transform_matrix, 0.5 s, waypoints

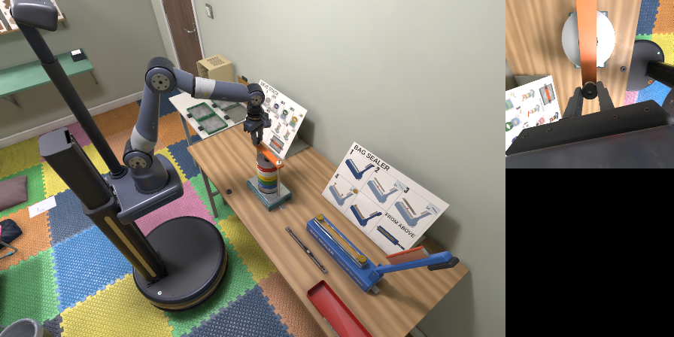R 522 -193 292, 0 0 -100, -97 -26 0, 28. Base. Camera 47 -959 1051, 34 60 -72, 83 -55 -6
matrix: 0.259 -0.966 -0.001 0.522 -0.966 -0.259 -0.004 -0.193 0.003 0.001 -1.000 0.292; gripper: 0.028
base: 0.000 0.000 0.000

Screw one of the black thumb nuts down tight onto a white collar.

matrix: -0.331 -0.944 -0.003 0.522 -0.944 0.331 -0.003 -0.192 0.004 0.002 -1.000 0.292; gripper: 0.017
